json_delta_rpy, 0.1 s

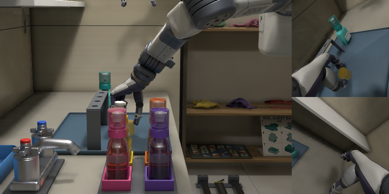R 568 -258 394, 0 0 -100, 100 0 0, 96, tips 15 -12 123, 21 106 124, 4 106 125, -13 107 122, -28 104 102. L 518 186 51, 1 0 -100, -89 46 -1, 43, tips 15 -18 124, 24 -76 125, 6 -76 125, -10 -40 66, -21 -39 60. Base. Camera 244 1483 377, 16 -97 -19, -99 -17 0

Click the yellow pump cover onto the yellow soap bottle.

{"left": {"position": {"x": -0.2, "y": -0.1, "z": -1.4}, "grip": 0.38, "thumb": {"thumb_x": 0.1, "thumb_y": -2.3, "thumb_z": 0.1}, "index": {"index_x": 0.0, "index_y": 2.6, "index_z": 0.0}, "middle": {"middle_x": 0.0, "middle_y": 3.0, "middle_z": 0.0}}}
